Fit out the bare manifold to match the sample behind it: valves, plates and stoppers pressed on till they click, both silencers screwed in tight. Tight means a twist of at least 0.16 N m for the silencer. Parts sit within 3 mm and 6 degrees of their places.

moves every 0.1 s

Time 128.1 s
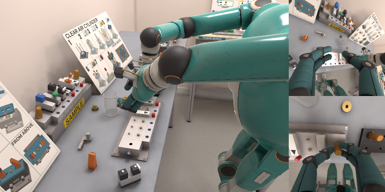C532 R504627470498600500507500600012t500485645i512515647m488513646e546580533 L489586398454565561519440578026t500522645i512479646m488480646e582529334

R500501500501459500500t500497500i500503500m500504500
R500500500501451499500t500497500
R501500501501447499500t500499500e498491503
R501500501501447499500m500502500
R500500501501447500500t500499500
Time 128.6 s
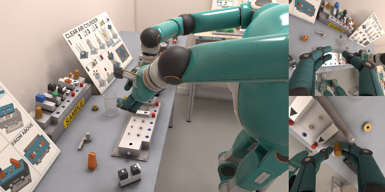C532 R504628471498600501427498569019t500482645i512518647m488517647e545576534 L488586398454565561519440578026t500522645i512479646m488480646e582528334

R500499500501447500500i500501500
R500499501501447499500
R500500501501446499500t500499500
R500501501501446499500e499492502
R500500500501447500500
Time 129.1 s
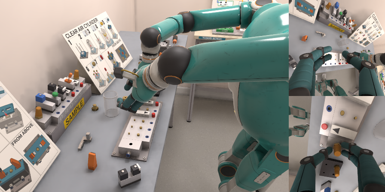C532 R505628471498600500403498476021t500480645i512519647m488519647e545573535 L488586398454565561519440578026t500522645i512479646m488480646e582528334

R499500501501447500500
R500500501501447499500
R499500501502447499500
R499500500502447500500
R500500500501447500500
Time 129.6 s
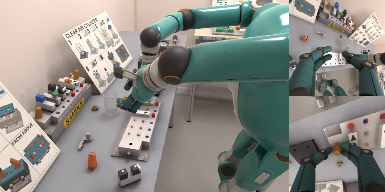C532 R504627471498600501467500406021t500480645i512519647m488519647e544571535 L488586398454565561519440578026t500522645i512479646m488480646e582528334

R499500500501447499500e500493501
R499500500501446499500
R499499500501446499500
R500500500501447499500
R500500499501447500500
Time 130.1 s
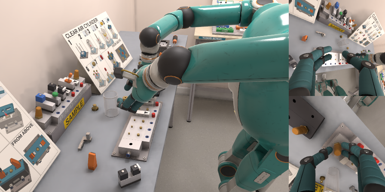C532 R504627471498600500561501421021t500480645i512519647m488519647e544569535 L488586398454565561519440578026t500522645i512479646m488480646e582529334

R500500499501447500500
R500500499501447500500e499494499
R500500499501447500500
R499500500501446500500
R500500500502446499500
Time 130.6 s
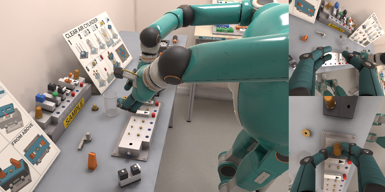C532 R504627471498600500600502508021t500480645i512519647m488519647e544567535 L488586398454565561519440578026t500522645i512479646m488480646e582528334

R500500499502448499500
R501500499501455500500
R501500500500465500500
R500500500500480500500
hold
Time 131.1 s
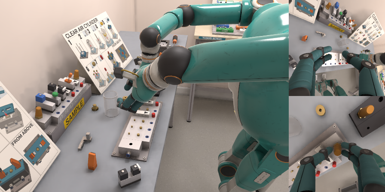C532 R504627471498600500570502571021t500480645i512519647m488519647e544567535 L488586398454565561519440578026t500522645i512479646m488480646e582528334

R500500500500499500500
hold
Rt500504500i500496500m500496500
Rt500505500i500495500m500495500
Ri500495500m500495500
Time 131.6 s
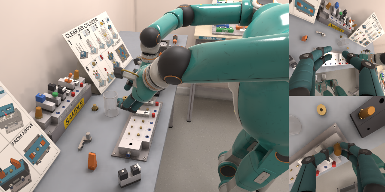C532 R504627471498600500569502572014t500484645i512515647m488515647e544567535 L488586398454565561519440578026t500522645i512479646m488480646e582528334

Rt500505500i500495500m500495500
Rt500499500i500495500m500499500
R499501500t500505498i500496498m500496498
R499501500500501500500t500515493i500489495m500489495
R500500500500502500500t500523488i500483492m500482492
R500500500500503500500t500524488i500482492m500481492
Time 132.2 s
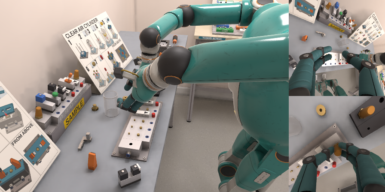C532 R504627471498600500571501571009t500486645i512512646m488513646e544567535 L488586398454565561519440578026t500522645i512479646m488480646e582529334

R500500500500508500500t500523488m500481492e500496499
R500500500500515500500
R500500500499526500500
R500500500499535501500
R500500500499538501500
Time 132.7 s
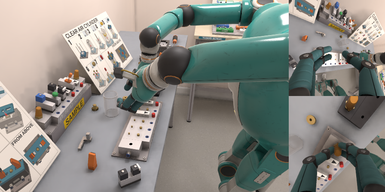C532 R504627471498600500594502534009t500487645i512512646m488513646e544567535 L488586398454565561519440578026t500522645i512479646m488480646e582529334

R500500500499538500500
R500500500499537500500
R500500500499537501500e500499501
R500500500499538501500t500521490i500485493m500483493
R500500500499538501500t500523488i500483492m500481491
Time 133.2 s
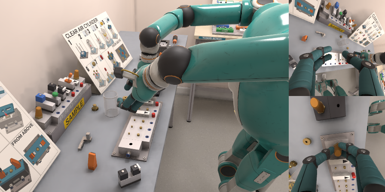C532 R504627471498600500594502465009t500487645i512511646m488513646e544567535 L488586398454565561519440578026t500522645i512479646m488480646e582529334

R500500499499537501500t500521489i500485493m500483492
R499500499499536501500t500523488i500484492m500481491
R500500500500500500500m500480491
Ri500485493
hold
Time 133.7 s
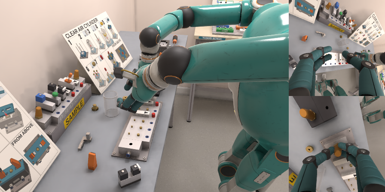C532 R504627471498600500584501446008t500487644i512511646m488513646e544569535 L488586398454565561519440578026t500522645i512479646m488480646e582529334

hold
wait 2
R500500499500502500500
R500500499500504500500
R500500499500504500500
R500500499500504500500
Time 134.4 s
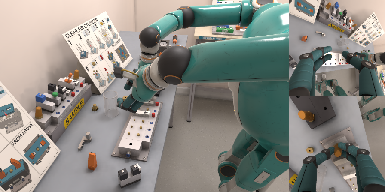C532 R504627472499600500581501442008t500487644i512511646m488513646e544569536 L488586398454565561519440578026t500522645i512479646m488480646e582529334

R500500499500504501500
R500500499500504501500
R500500499500503500500
R499500499500502500500
hold
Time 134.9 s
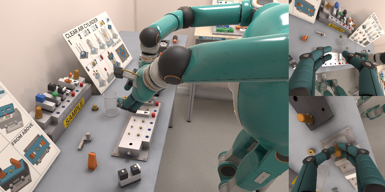C532 R504627472499600500578501438008t500487644i512510646m488514646e544569536 L488586398454565561519440578026t500522645i512479646m488480646e582529334

hold
hold
R499500499500501500500t500512495i500493497m500489496 L499491500t500503500i500497500m500496500
Rt500499500i500499500m500499500 L498481500
Rt500498500i500502500m500501500 L497470503500499499500
R500498499t500498500i500503500m500503500 L496464510502498498500
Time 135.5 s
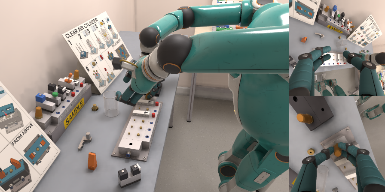C532 R504627471499600500578501437011t500485645i512511646m488515647e544569535 L488578399454565560518440578031t500525645i512477646m488476646e583527334

R500490500t500497500i500504500m500504500 L491467523505496496500
R500479500t500495500i500508500m500505500 L486475535507493493500
R500468501500501501500t500495500m500504500 L483489542509490490500e447565496
R503459502499502501500e500476506 L482501545509488489500e445555509
R508452504498503502500i500503501e502473512 L485509550508488488500
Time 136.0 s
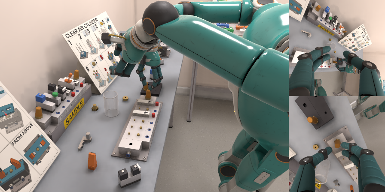C532 R505615472497600500577502436024t500479645i512520646m488520647e544562537 L481568417455564562498430571032t500525645i512476646m488476646e562549334

R514448507497504504500m500501500e505472516 L489514550507488488500
R520452509496506505500 L493520548505489487500
R523452511495508507500 L495520546503489486500
R526456513494509507500 L498524543502488485500
R528457516493511507500 L500523542501488486500
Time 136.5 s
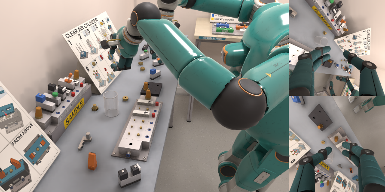C532 R515588477485599492568505427026t500478645i512521647m488521647e549549550 L477579443459570558466429562032t500525645i512476646m488476646e540560349

R531459518492512508500 L503523541500488486500
R532462520491512508500 L504523539499488486500
R532464521490513507500 L506524537497489486500
R530467522490513507500 L508524536496489486500
R529469522490513507500 L510523534495488487500
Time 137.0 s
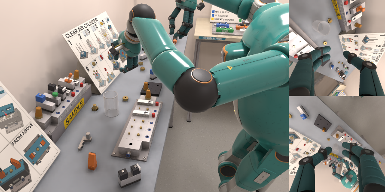C532 R532567488467593482548500412026t500478645i512521647m488521647e561541568 L480592463468582547437444554032t500525645i512476646m488476646e526564369

R527471523489513506500 L511522533494488487500
R525473524488513505500e536489532 L512522532494489487500
R523474526488513505500 L513523531493489488500
R521475527488513505500 L514522529492489488500
R519477528487513504500 L515521528491489488500
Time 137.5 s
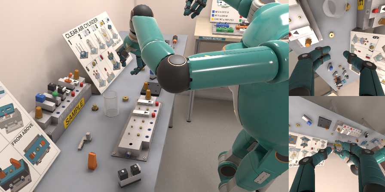C532 R545552501451583472526484405026t500478645i512521647m488521647e581536585 L487604480480593530416468543032t500525645i512476646m488476646e519566392

R516479529487513503500 L516522527490489489500
R513480530487513502500 L517521527490489490500
R510482531487513501500 L517520525490490490500
R508483531487512501500 L516518522491491491500
R505487526489510501500 L512514516493493494500
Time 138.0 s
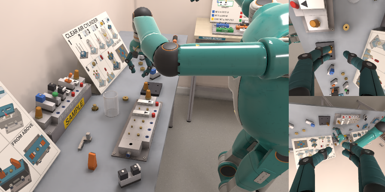C532 R551542518440573466505461408026t500478645i512521647m488521647e610537597 L496615493495599510405492529032t500525645i512476646m488476646e518567416

R502491521492508500500 L508509510495496496500
R500494518493506500500e538498500 L506507507496497497500
R499494517493506500500e533499499 L505506507497497498500
R499495518493506499500e516507501 L505505507497497498500
R498494519493507499500 L504503505497498498500
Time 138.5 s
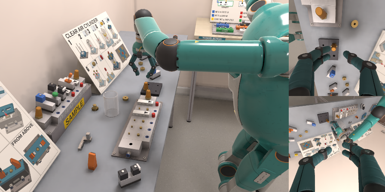C532 R552537528436568464493448415026t500478645i512521647m488521647e628538599 L500619498500600502403500523032t500525645i512476646m488476646e520567425

R496496521493507499500 L503506504498498498500
R494496526491508498500 L502504503499499499500
R491497533489511497500 L501501502
R486500539488513496500 L501500501499500500500
R482505542488513495500
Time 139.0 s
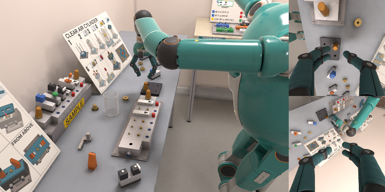C532 R547536544432564463477434429026t500478645i512521647m488521647e622553602 L501620499502600499402502521032t500525645i512476646m488476646e521568428

R479511542488512495500
R476518541489512495500
R475526538490512494500
R477534533492510494500
R480541526494508496500
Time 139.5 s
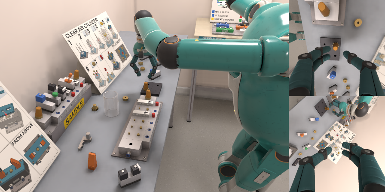C532 R535547565432563464456425451026t500478645i512521647m488521647e622566603 L501621499502600499402502521032t500525645i512476646m488476646e521568428

R484546520495506497500
R489549514497504497500
R493551509498503498500
R496549505
R498544502500501500500
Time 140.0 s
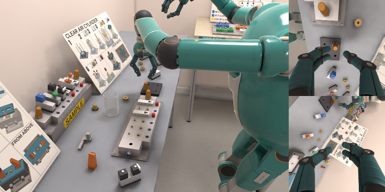C532 R529574573432564464450424459026t500478645i512521647m488521647e625584600 L501621499502600499402502521032t500525645i512476646m488476646e521568428

R499537500
R500530500
R500520500
R500509500
hold
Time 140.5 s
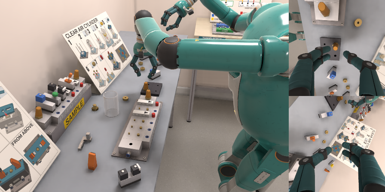C532 R528587573432564465449424459026t500478645i512521647m488521647e629593598 L501621499502600499402502521032t500525645i512476646m488476646e521568428

hold
L501506501
L502513501501499499500
L503520501
R500500500 L502522501
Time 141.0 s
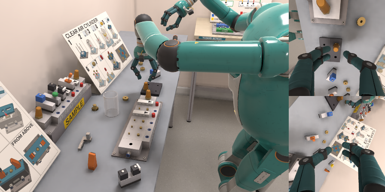C532 R528587573432564465449424459026t500478645i512521647m488521647e629593598 L502626499503600500402503520032t500525645i512476646m488476646e521570428

L501521501
L500518500
L500513500
L500509500
hold
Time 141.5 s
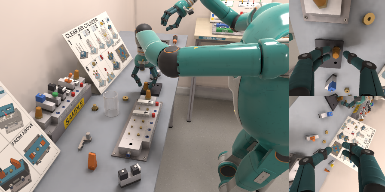C532 R528587573432564465449424459026t500478645i512521647m488521647e629593598 L502634499503600500402503520032t500525645i512476646m488476646e522575428

L500502500
hold
hold
hold
L500500500500501501500t500496500i500505500m500504500
L501501500
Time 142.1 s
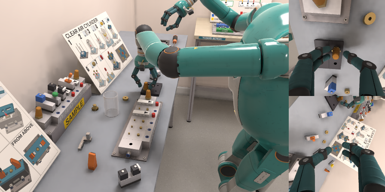C532 R528587573432564465449424459026t500478645i512521647m488521647e629593598 L502635499503600500402503521031t500524645i512477646m488476646e522575428

Lt500496500m500504500
L500501500t500496500i500505500m500504500
Lt500496500i500505500m500504500
Lt500496500i500505500m500504500
Lt500496500i500505500m500504500
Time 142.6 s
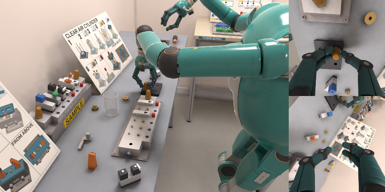C532 R528587573432564465449424459026t500478645i512521647m488521647e629593598 L502635499502600500402502521017t500518645i512485647m488483646e522575428

Lt500496500i500505500m500504500
Lt500501500i500501500m500504500
Lt500501500i500499500m500504501
Lm500504500
Lt500497499i500503499m500501499
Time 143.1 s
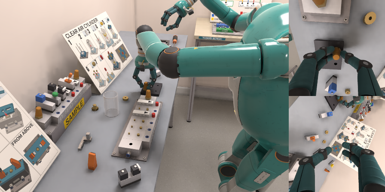C532 R529587573432564465449424459026t500478645i512521647m488521647e629593598 L502635499502600500402502521014t500517646i512486647m488487647e522575428

Lt500492498i500507498m500504498
Lt500492497
Lt500492497i500507498m500505498
Lt500492497m500506498
Lt500492497i500508497
hold
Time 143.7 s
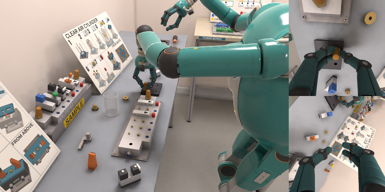C532 R529587573432564465449424459026t500478645i512521647m488521647e629593598 L502635499502600500402502521011t500515645i512488647m488488646e522575428

hold
hold
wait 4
L500490499
L500479498501499500500
L499469492503499502500
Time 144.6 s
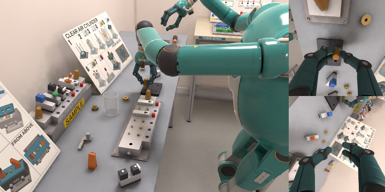C532 R529587573432564465449424459026t500478645i512521647m488521647e629593598 L502629499502600501402502521011t500515645i512488647m488488646e521573427

L498465483505500503500
L496465470509500506500
L496470459512500508500
L495477452512500508500t500491497i500508497m500506498
L494482449511500507500t500490496i500509496m500507497
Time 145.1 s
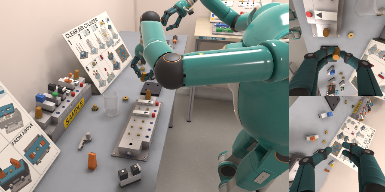C532 R528587573432564465449424459026t500478645i512521647m488521647e629593598 L499613480489597519403485519010t500515645i512488647m488488646e518568399

L494488448509500506500t500489496i500510496m500508497
L494491448507500505500t500490496i500509496m500507497
L494493448505500503500t500492497i500507497m500505498
L494495447503500501500
L493498447
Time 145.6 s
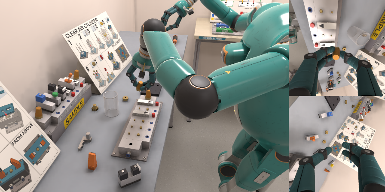C532 R529587573432564465449424459026t500478645i512521647m488521647e629593598 L496609451482594530404476517010t500515645i512488646m488488646e528567366

L493499448498500499500i500508497
L493500449496500497500
L493502449494500495500
L493505449491500494500
L492508449489500493500
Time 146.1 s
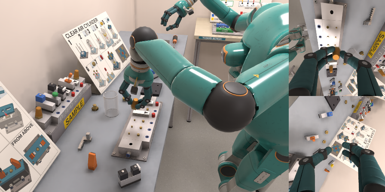C532 R529587573432564465449424459026t500478645i512521647m488521647e629593598 L492610423489598519403485519010t500515645i512488646m488488646e539563350

L493511452488500492500t500491497m500506498
L493515457488500491500
L494519466489500492500
L496522476491500494500t500490496i500509497m500507498
L498520487494500497500t500489495i500510496m500508497
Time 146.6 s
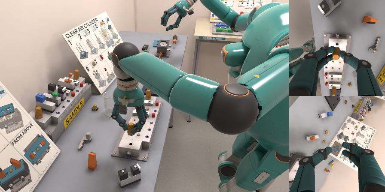C532 R528587573432564465449424459026t500478645i512521647m488521647e629593598 L490620404503600501402503520010t500515645i512488646m488488646e540563349

L500517495t500492497i500508497m500505498
L500510499
L500504500
hold
L500501500
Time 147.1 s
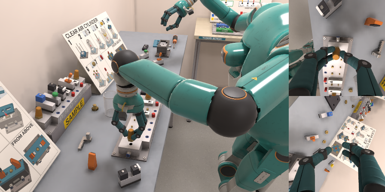C532 R528587573432564465449424459026t500478645i512521647m488521647e629593598 L490624403503600500402503520010t500515645i512488646m488487646e540565349

hold
hold
hold
L499504500
L499507500
L499506500
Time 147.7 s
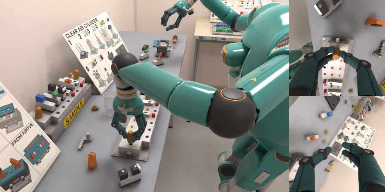C532 R528587573432564465449424459026t500478645i512521647m488521647e629593598 L490626403503600500402503520010t500515645i512488646m488487646e540566350

hold
L500501500
hold
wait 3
L500501501
L500502502
